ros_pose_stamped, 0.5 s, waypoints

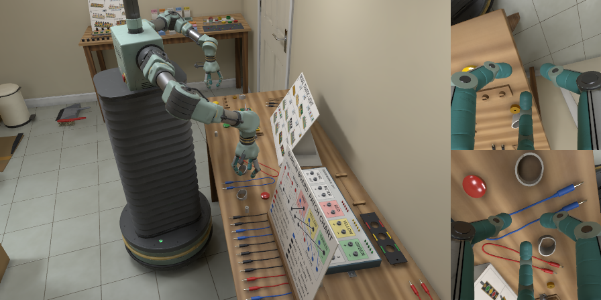R 275 -565 84, 0 0 -100, -31 95 0, 41, tips 0 -29 147, 25 14 146, -25 14 147. L 457 271 77, 0 0 -100, 2 100 0, 41, tips 0 29 147, 25 -14 146, -25 -14 146. Base. Camera -227 -1591 1016, 30 75 -58, 92 -40 -4
right_pose: {position: {x: 0.2745, y: -0.5652, z: 0.0845}, orientation: {x: 0.155, y: -0.988, z: -0.002, w: 0.000}}
right_gripper: {position: 0.0414}
right_thumb: {thumb_x: 0.0000, thumb_y: -0.0289, thumb_z: 0.1466}
right_index: {index_x: 0.0249, index_y: 0.0141, index_z: 0.1463}
right_middle: {middle_x: -0.0247, middle_y: 0.0144, middle_z: 0.1465}
left_pose: {position: {x: 0.4568, y: 0.2708, z: 0.0765}, orientation: {x: -0.009, y: -1.000, z: -0.001, w: 0.000}}
left_gripper: {position: 0.0412}
left_thumb: {thumb_x: 0.0000, thumb_y: 0.0287, thumb_z: 0.1465}
left_index: {index_x: 0.0247, index_y: -0.0140, index_z: 0.1464}
left_middle: {middle_x: -0.0249, middle_y: -0.0144, middle_z: 0.1465}
base: {forward: 0.0000, left: 0.0000, turn_left: 0.000}

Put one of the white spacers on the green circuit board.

right_pose: {position: {x: 0.2089, y: -0.6841, z: 0.0747}, orientation: {x: 0.163, y: -0.987, z: -0.001, w: -0.004}}
right_gripper: {position: 0.0417}
right_thumb: {thumb_x: 0.0000, thumb_y: -0.0283, thumb_z: 0.1465}
right_index: {index_x: 0.0248, index_y: 0.0140, index_z: 0.1463}
right_middle: {middle_x: -0.0248, middle_y: 0.0144, middle_z: 0.1465}
left_pose: {position: {x: 0.4569, y: 0.2707, z: 0.0765}, orientation: {x: -0.009, y: -1.000, z: -0.001, w: 0.000}}
left_thumb: {thumb_x: 0.0000, thumb_y: 0.0283, thumb_z: 0.1464}
left_index: {index_x: 0.0248, index_y: -0.0141, index_z: 0.1463}
left_middle: {middle_x: -0.0249, middle_y: -0.0146, middle_z: 0.1464}
base: {forward: 0.0000, left: 0.0001, turn_left: 0.000}
